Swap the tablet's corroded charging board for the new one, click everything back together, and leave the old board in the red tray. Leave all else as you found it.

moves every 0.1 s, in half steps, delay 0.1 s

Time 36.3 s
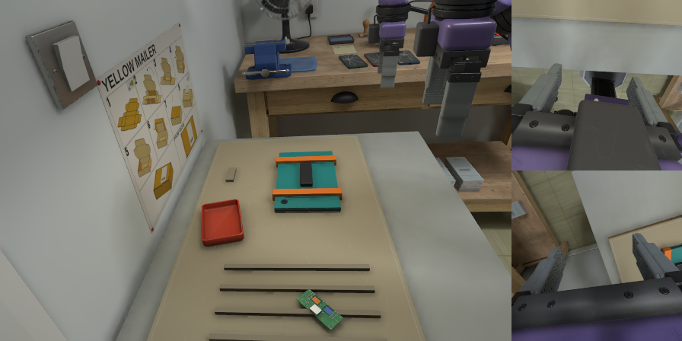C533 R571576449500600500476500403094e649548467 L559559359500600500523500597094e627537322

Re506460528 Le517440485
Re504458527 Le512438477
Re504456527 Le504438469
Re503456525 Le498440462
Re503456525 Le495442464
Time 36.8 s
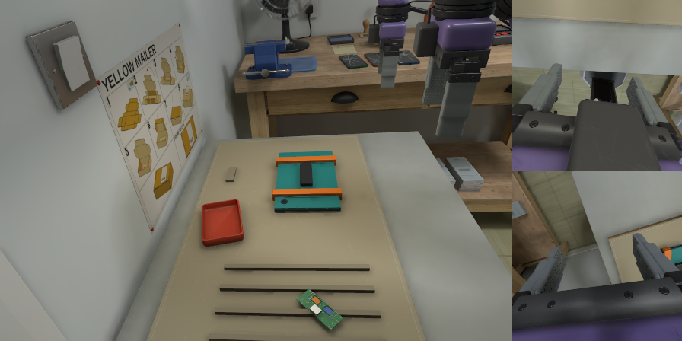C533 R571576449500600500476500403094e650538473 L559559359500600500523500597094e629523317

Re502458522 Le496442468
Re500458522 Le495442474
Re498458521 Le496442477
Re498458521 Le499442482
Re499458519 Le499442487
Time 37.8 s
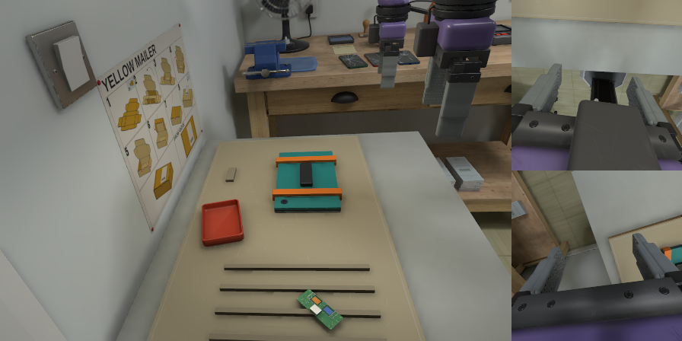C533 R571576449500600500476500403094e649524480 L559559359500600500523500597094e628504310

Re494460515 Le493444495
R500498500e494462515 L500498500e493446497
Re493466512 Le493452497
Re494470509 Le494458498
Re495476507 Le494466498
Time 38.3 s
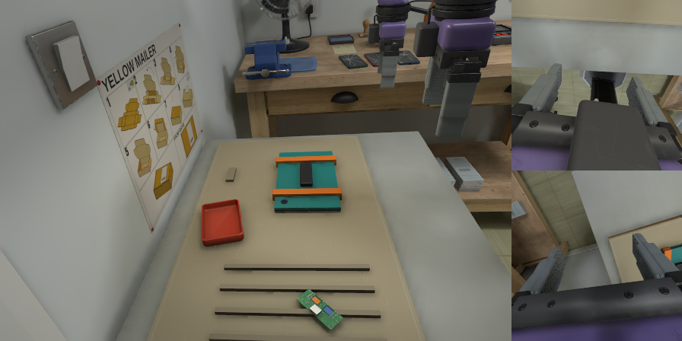C533 R571576449500600500476500403094e648516483 L559558359500600500523500597094e627493310

Re496480505 Le496472500
L500498500
Re499486504 Le497482501
hold
hold
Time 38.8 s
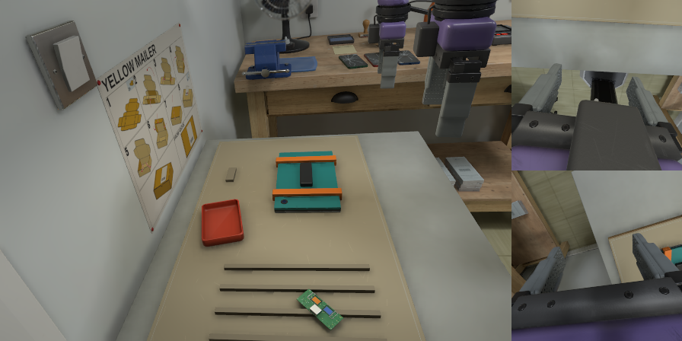C533 R571576449500600500476500403094e647512484 L559558359500600500524500597094e626487310

hold
hold
hold
B508500504
B521500511
R496500500 B538501519
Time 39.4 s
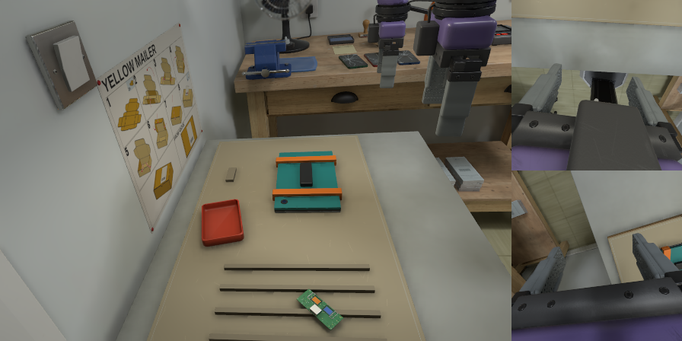C533 R568575448499600500478500403094e642512484 L558558358499600500522500597094e623487310

B550501525
B557501528
R494502498 L494502498 B557501528
B552501527
B541501522
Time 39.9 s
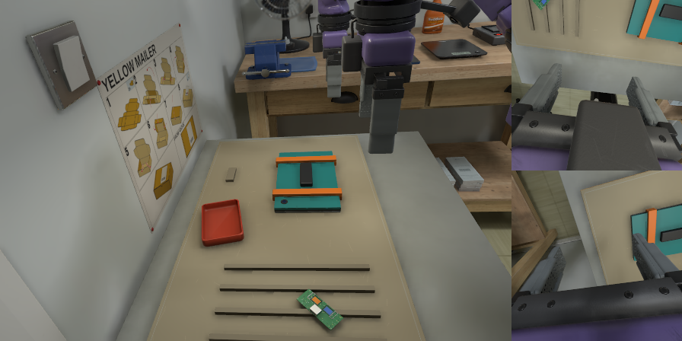C533 R533576442500600500487500401094e605512485 L530559352500600500513500599094e602487310

B526501514
R506496500 L506496500
hold
hold
hold
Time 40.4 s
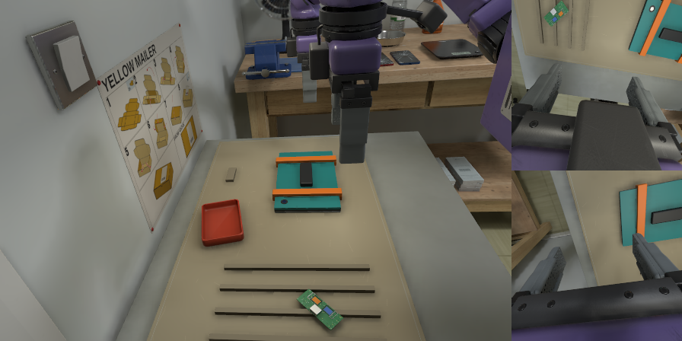C533 R525576440500600500489500401094e595512485 L525558349500600500511500599094e597487309

hold
hold
hold
hold
hold
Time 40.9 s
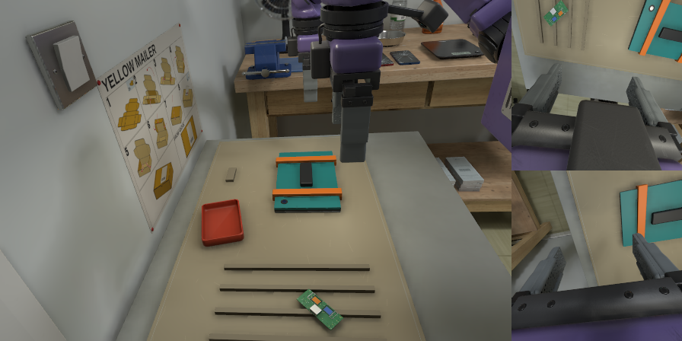C533 R525576440500600500489500401094e596512485 L525558349500600500511500599094e597487310

hold
hold
L497498512500512500500
L497498529500524500460
L492512553500546500460
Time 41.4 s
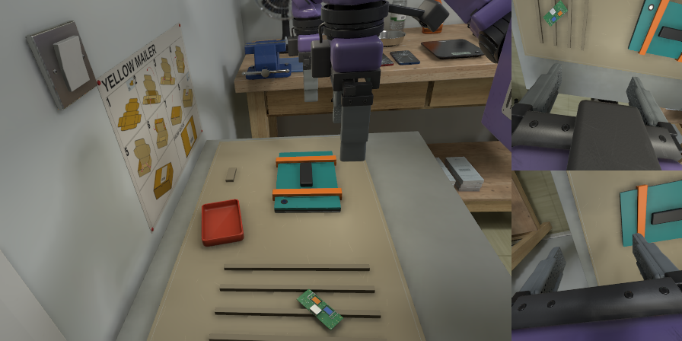C533 R525576440500600500489500401094e596512485 L525558350500600500513500599091e597487310

L488532573500564500460
L484556588500580500500
L484570599500588500500
L484580604502592501500
L484584605502594501500
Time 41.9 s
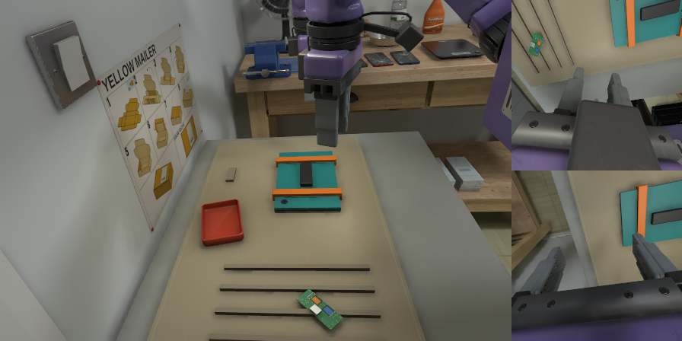C533 R525576440500600500489500401094e596512485 L522567367500600499560500580036e585492315

L484590605502594501500
L483594607502594501500
L483600607502594501500e418574555
L484604605502592501500
L486608600502588501500
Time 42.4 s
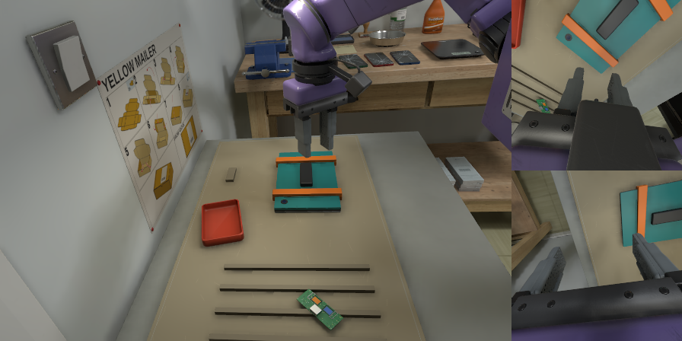C533 R525576440500600500489500401094e596512485 L519585387500600500595500531036e569504325

L487606592502580501500
L491592572502564501500
L493574551502544501500
L496548526
L497526512501512503500
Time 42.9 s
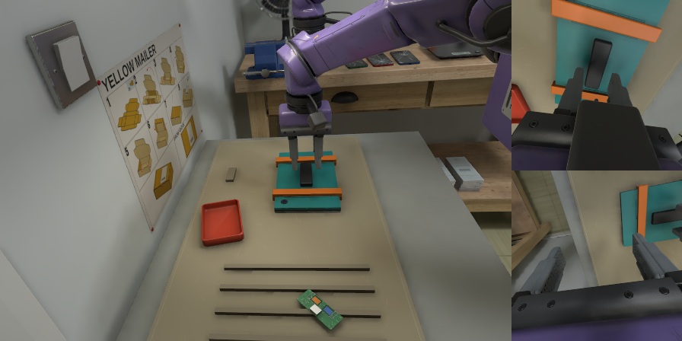C533 R525576440500600500489500401094e596512485 L517601400501600500600499492036e561516334

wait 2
L500500500
hold
L500500500
L500506500
L502514501
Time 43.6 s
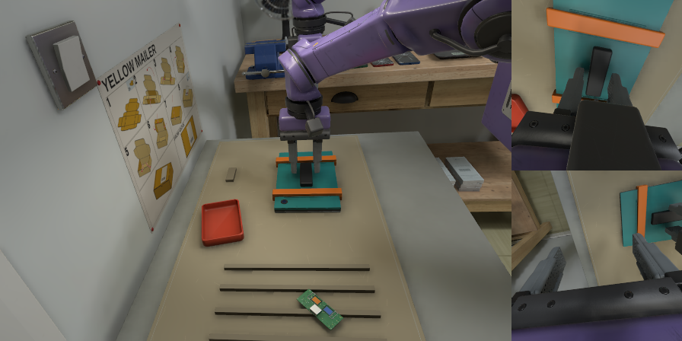C533 R525576440500600500489500401094e596512485 L517603401500600500599500489036e560518335

L502522501
L502522501
L501518498
L501510498498500499464
hold
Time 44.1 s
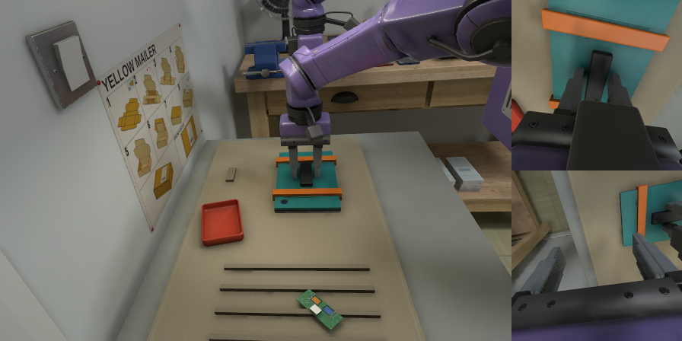C533 R525576440500600500489500401094e596512485 L517607401500600500599500489036e560519336

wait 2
L500498500500502500500
L501490498500510500500
L500482496500524500500
L497476490500546500500
L495474485500564500500e487508467
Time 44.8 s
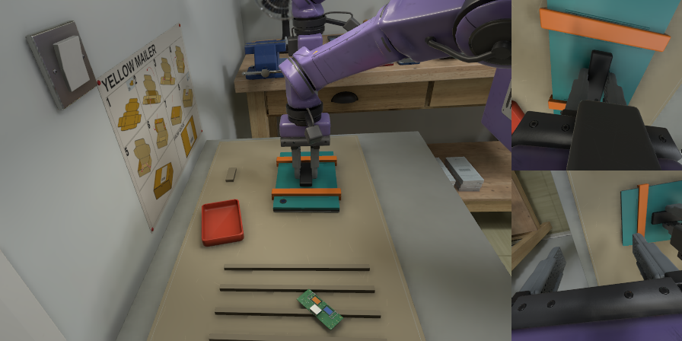C533 R525576440500600500489500401094e596512485 L517607400500600500599500485025e560519336

L497480481500580500500
L496482479500588500500
L496486479500592500500
L495490481500594500500
L495494481500594500500
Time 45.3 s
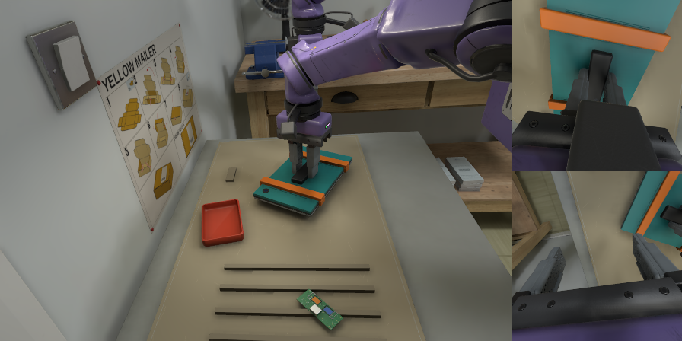C533 R525576440500600500489500401094e596512485 L516603397500600500579500439025e557521329

L496498479500594500500e481530462
L494500478500594500500
L496504479501592498500
L495506481503586499500
L496512483502576501500
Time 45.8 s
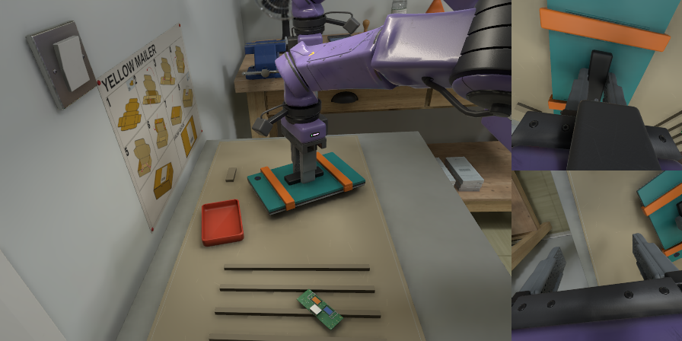C533 R525576440500600500489500401094e596512485 L515603393500600499528499404025e554526322

L498516488500556500500
L499518493500536500500
L500514496
L501510498500508500511
hold
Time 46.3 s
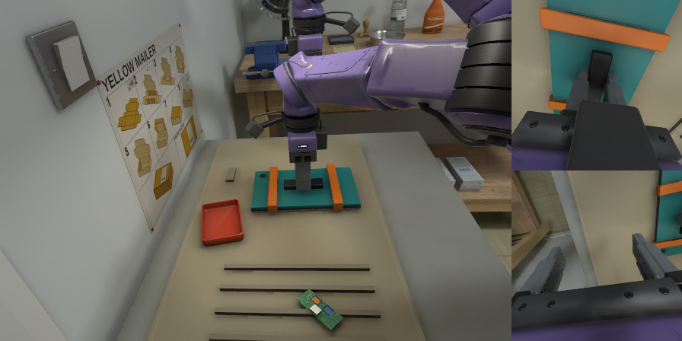C533 R525576440500600500489500401094e596512485 L514607391500600500491500400025e552531319

hold
hold
hold
L500500500
hold
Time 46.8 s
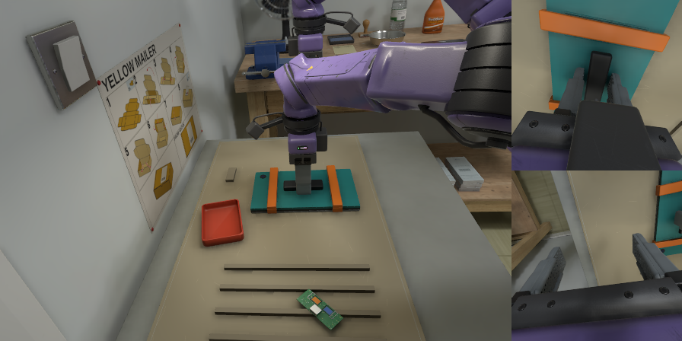C533 R525576440500600500489500401094e596512485 L515607391500600500490500400036e552531319

hold
R500498489499510493500 L501482498500496500500
R500498478497522486460 L503468497500488500500
R501504460493540474460 L510460491500466500500
R502512442491554464460 L517462485500444500500e516462487
R500524429486564455460 L522472483500424500500e519458486
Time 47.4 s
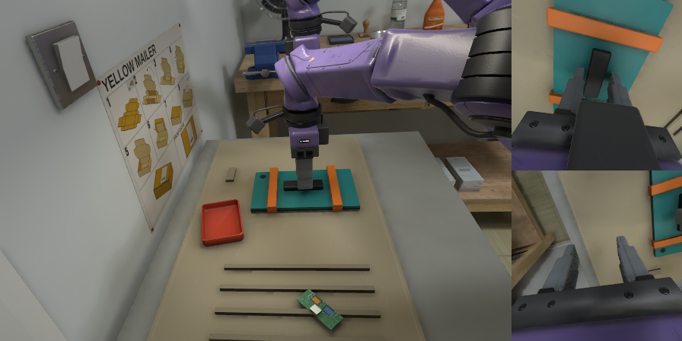C533 R526576436511599497473500404036e592510479 L516602390500600500503500400036e553527318

R498530419480572453464 L526480483500414500487
R497536417474574453500e444532462 L529486486500410500500
R494536413468576455500e454540481 L530490489500408500500
R492538413463576459500 L533494494500406500500
R491538410459578462500 L533496498500406500500
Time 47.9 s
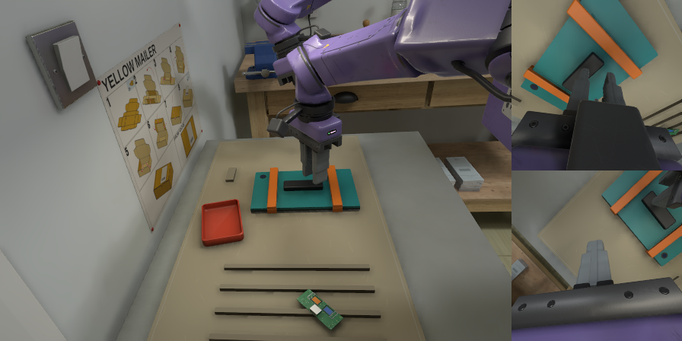C533 R525582421531591474435500424000e583513472 L520599388500600500553500415023e557520316

R486540410455578467500 L534500501499406497500
R484542412453578472500 L533504504499408497500
R481544413451578478500 L532508506500410500500e526466526
R479544414449578482500 L532512511500416500500
R475546417449576488500 L529516509500428500500
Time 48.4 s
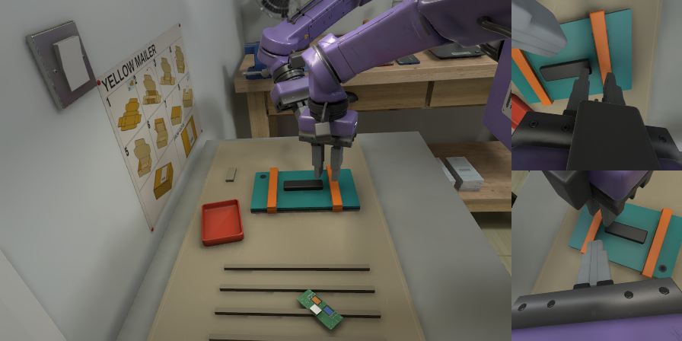C533 R522590404525571434406500465000e579522475 L527600388500600500592500461023e562511320

R475546423449572493500 L522520509500446500500
R479546440458560498500 L513516505500466500500
R483542457468546500500
R491530475480530501500
R494516487
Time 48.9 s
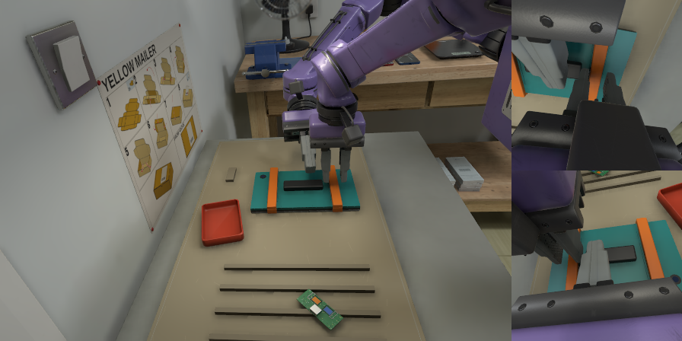C533 R518599391494547412400501507000e580535485 L530603390500600500599500490023e565508324

hold
hold
hold
hold
R500508500499498502500 L500510500
R500514500 L499518502500498500500
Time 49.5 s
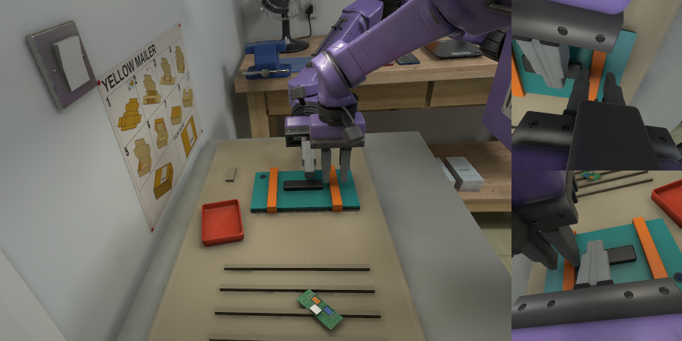C533 R518600390491545411401501510000e580536486 L530603389500600500599500490023e565508324

R500514500 L497524501
L497524501
L500518500
hold
hold
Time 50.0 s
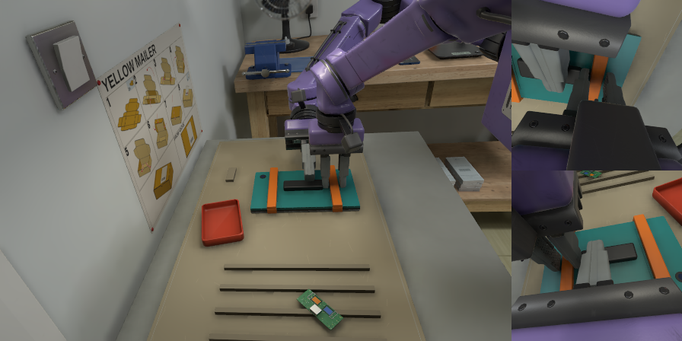C533 R518602390492545411400500509000e580537486 L530607390500600500600500491023e564510325

hold
L500500500500500500477
hold
hold
hold
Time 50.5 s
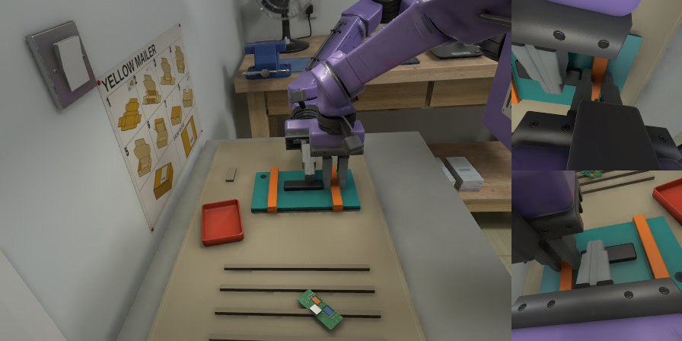C533 R518602390492545411400500509000e580538486 L530607390500600500600500491017e564510326

R500502500
R500508500 L500496500
R500514500 L500492500
R500518500 L500486500
R502522501 L500480500
R503524499 L499472502
R503522499 L498476499
R498512499
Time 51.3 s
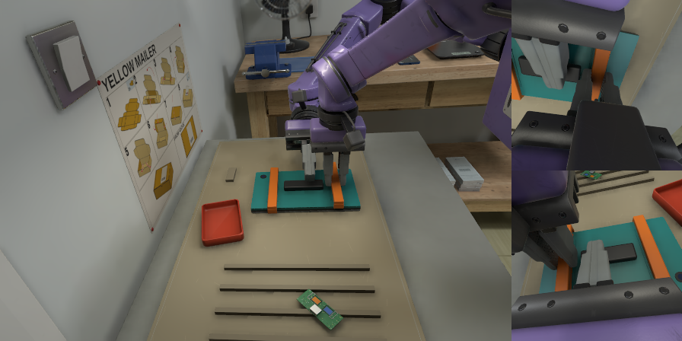C533 R518602390491544410400499509000e580539486 L531604390500600500600500491017e565508325

R497504501e502496501 L494492500
R500502500
R500502500
hold
hold
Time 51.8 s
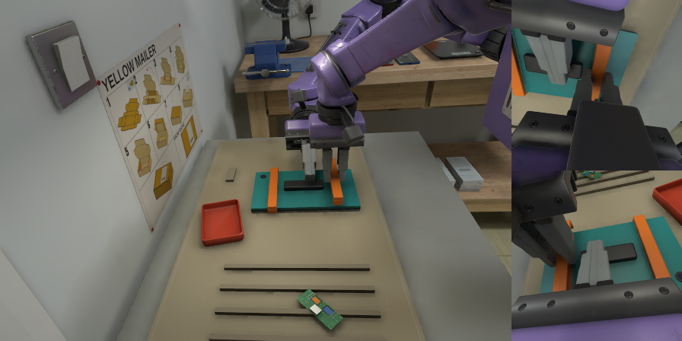C533 R518602390492544411400500509000e580539487 L530603390500600500600500491017e566508325

hold
R485496500 L501488487
R471490501 L504478469
R461488501 L509472435
R459488501 L514474400e526474409
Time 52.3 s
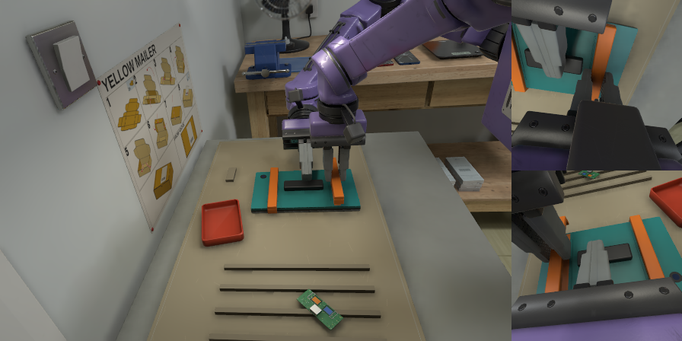C533 R515601391492545411400500509000e579538485 L530600386500600500600500491017e567506321

R470492501 L520482374e532478388
L522492358
L525502353
L523510350
L523518350
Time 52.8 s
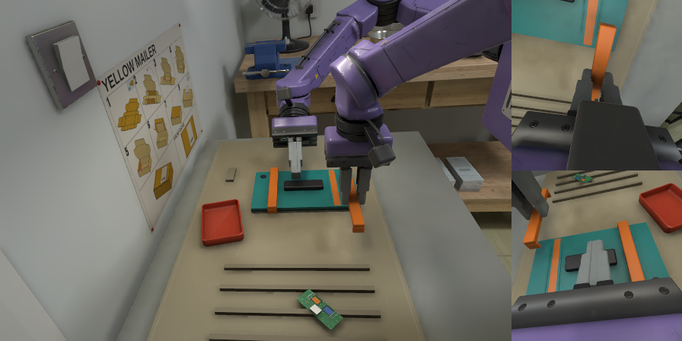C533 R511600391492545411400500509000e577538483 L533598363500600501600500491017e572503303

L524528354e549520382
L522536371501502498500e542526396
L519544393e532530416
L514542428e516524448
L508538458e504518474
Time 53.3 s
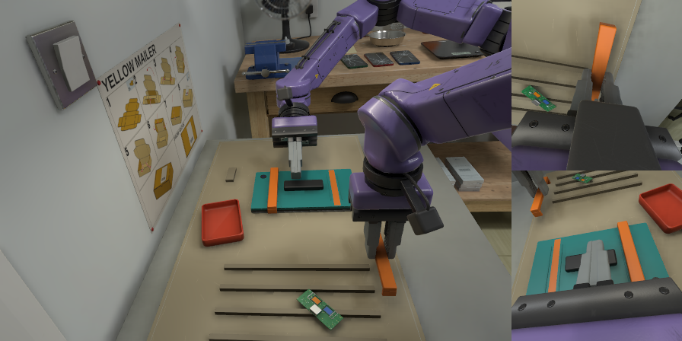C533 R511600391492545411400500509000e577538483 L537605337500600502600500490017e582507280

Le497510490
L500514494498500499510
L501506498499500502506
hold
L501500498500500500500
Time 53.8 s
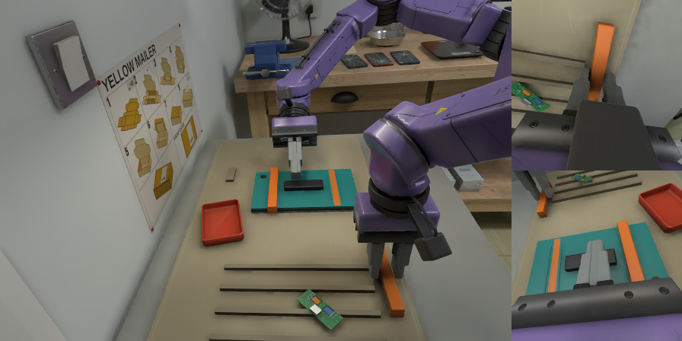C533 R511600391492545411400500509000e577538483 L538608335500600501600500490023e582508279

L500500500
hold
hold
L496482505
L488466513
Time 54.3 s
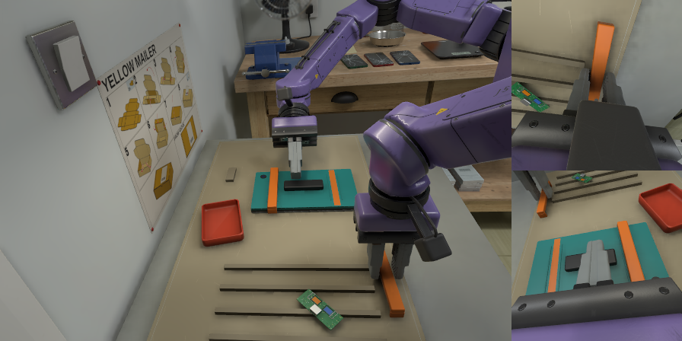C533 R511600391492545411400500509000e577538483 L538608335501600501599500490023e582508279

L467454539
L446454565
L427462591
L416472608500500500500
L412480618e429512607
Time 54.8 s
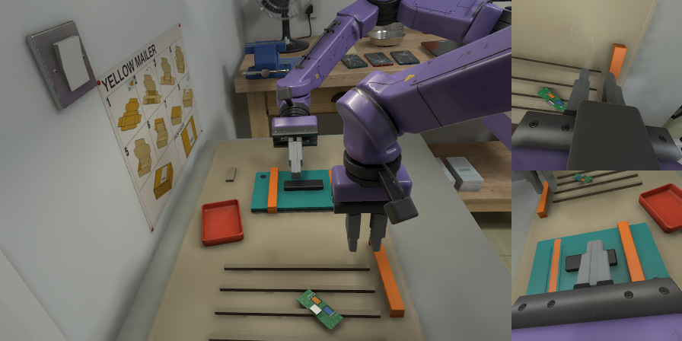C533 R511600391492545411400500509000e577538483 L530600344501600500600499490023e578506285

L411486620e430524610
L412490622e434534611
L412494622499498502500e437542615
L413500625
L415506625
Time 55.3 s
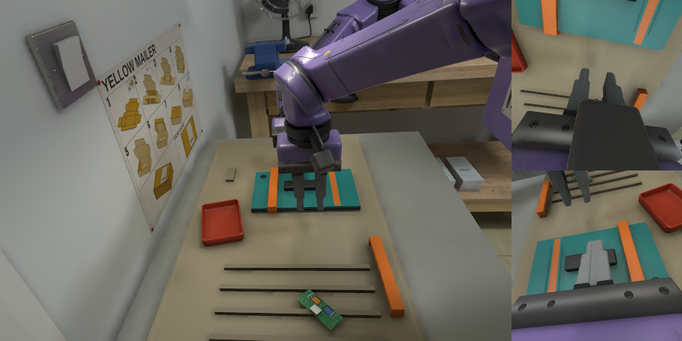C533 R511600391492545411400500509000e577538483 L513598367501600500600499491023e565510307

L422514624
L432522617
L452528597
L473530573
L489524543
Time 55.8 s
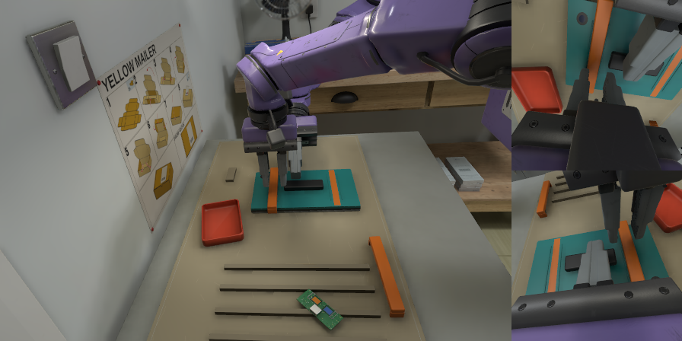C533 R511600391492545411400500509000e577538483 L500601389501600499600499491023e557522330

hold
hold
L499502502
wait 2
R502508501 L500508500
R502514501 L502516501
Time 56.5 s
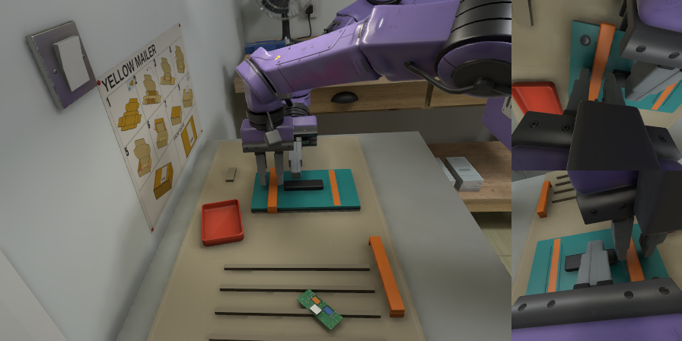C533 R511600391492545411400500509000e577538483 L499603392500600500600500491023e556526335

R502514501 L503522499
L500524500
hold
R500502500 L500510500
hold
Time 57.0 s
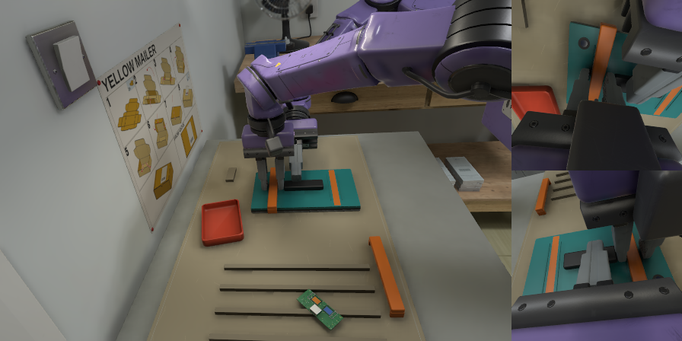C533 R511602391492545411400500509000e577539483 L499607393500600500600500491023e555528335

hold
hold
L500500500500500500477
R500502500502500501500
hold
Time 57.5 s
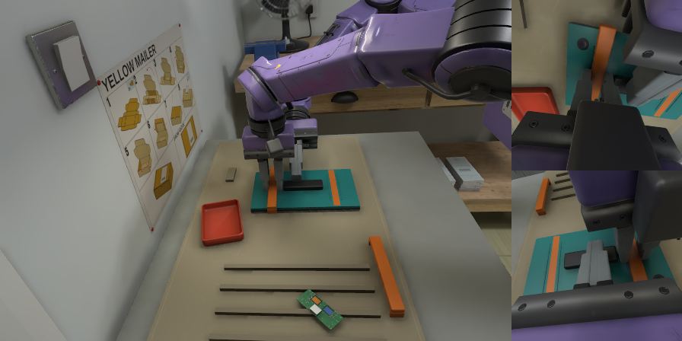C533 R511602391492545411400500509000e577539483 L499607393500600500600500491017e555528335

hold
R500504500 L500498500
R500510500 L500496500
R500516500 L500490500
R500520500 L500484500
R502524501 L500476500
